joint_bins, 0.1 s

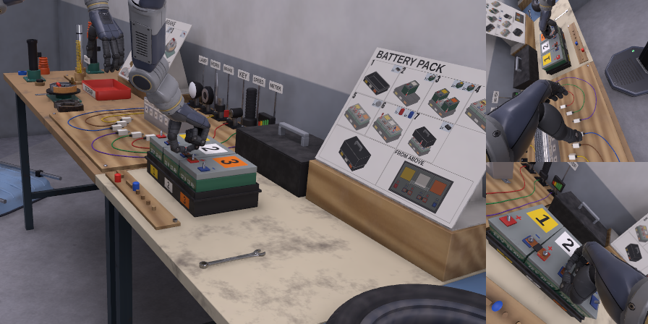R joints 38 90 -142 99 13 -34 112, 481 -186 105, 1 1 -100, 99 16 1, 0, tips 18 35 106, 19 56 108, 7 45 63, -10 43 56, -22 42 51. L joints 68 67 -79 99 85 -88 -47, 420 270 252, -7 25 -97, -25 93 26, 85, tips 15 3 124, 21 -97 125, 4 -97 125, -12 -98 122, -27 -94 107. Torso joints 686. Base. Camera -90 -1344 534, 50 80 -32, 86 -51 6

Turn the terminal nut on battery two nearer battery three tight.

127 112 144 125 141 93 132 0 128 128 128 128 128 128 128 128 128 128 128 128 128 128 128 129 127 127 128 127 129 127 226 128 128 128 128 128 128 128 128 128 128 128 128 128 128 128 130 128 128 128
